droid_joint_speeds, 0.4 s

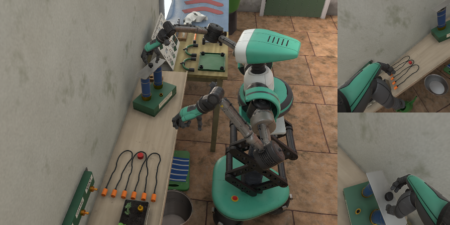R joints 115 35 -80 79 77 -80 31, 642 -136 286, 1 -3 -100, 98 21 1, 42, tips 15 18 125, 24 75 125, 7 76 126, -10 40 66, -21 39 60. L joints 110 98 -54 115 99 -96 16, 375 422 335, 0 0 -100, -100 5 0, 79, tips 15 1 124, 24 -91 126, 6 -95 125, -10 -41 66, -22 -39 59. Torso joints 197. Base. Camera 289 1436 1316, 12 -74 -66, -99 -15 -2

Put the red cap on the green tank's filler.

[0.01, 0.59, 0.15, 0.63, 0.12, -0.17, 0.02, 0.56, 0.000, 0.000, 0.000, 0.000, 0.000, 0.000, 0.000, 0.000, 0.000, 0.000, 0.000, 0.000, 0.000, 0.000, 0.000, -0.23, -0.50, -0.10, -0.36, -0.14, 0.34, -0.32, 0.51, 0.000, -0.038, -0.001, 0.000, 0.018, 0.000, 0.000, 0.037, 0.000, 0.000, 0.000, 0.000, 0.000, 0.000, 0.000, 0.000, 0.000, 0.000, 0.000]
